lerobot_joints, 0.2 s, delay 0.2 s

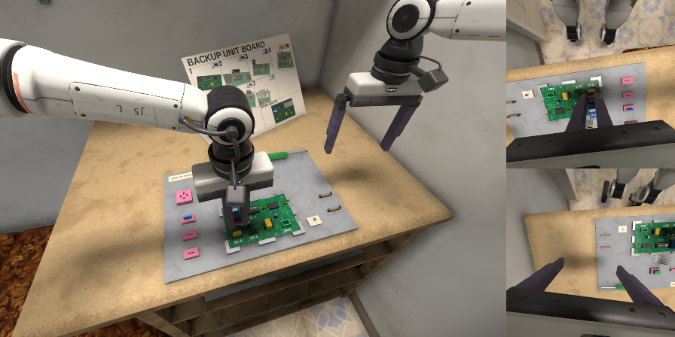R joints 119 40 -123 82 113 -81 34, 529 -280 160, 0 0 -100, 0 100 0, 128. L joints 106 13 -109 101 -77 73 -85, 398 12 79, 0 1 -100, -21 98 1, 18. Torso joints 375. Base. Head -4 46. Camera 150 -5 495, 69 -5 -72, -7 -100 0
{"right_j1.pos": 118.8, "right_j2.pos": 40.4, "right_j3.pos": -122.8, "right_j4.pos": 82.2, "right_j5.pos": 113.4, "right_j6.pos": -80.8, "right_j7.pos": 33.7, "right_grip.pos": 100, "left_j1.pos": 105.7, "left_j2.pos": 13.0, "left_j3.pos": -109.4, "left_j4.pos": 100.9, "left_j5.pos": -77.1, "left_j6.pos": 72.5, "left_j7.pos": -84.7, "left_grip.pos": 14, "t1.pos": 374.9, "forward.pos": 0.0, "left.pos": 0.0, "turn_left.pos": 0.0, "pan.pos": -3.9, "tilt.pos": 46.1}

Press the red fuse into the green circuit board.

{"right_j1.pos": 118.9, "right_j2.pos": 40.4, "right_j3.pos": -122.7, "right_j4.pos": 82.2, "right_j5.pos": 113.5, "right_j6.pos": -80.8, "right_j7.pos": 33.6, "right_grip.pos": 100, "left_j1.pos": 103.4, "left_j2.pos": 7.0, "left_j3.pos": -109.7, "left_j4.pos": 96.3, "left_j5.pos": -78.0, "left_j6.pos": 71.1, "left_j7.pos": -82.9, "left_grip.pos": 0, "t1.pos": 374.6, "forward.pos": 0.0, "left.pos": 0.1, "turn_left.pos": 0.0, "pan.pos": -3.9, "tilt.pos": 46.1}
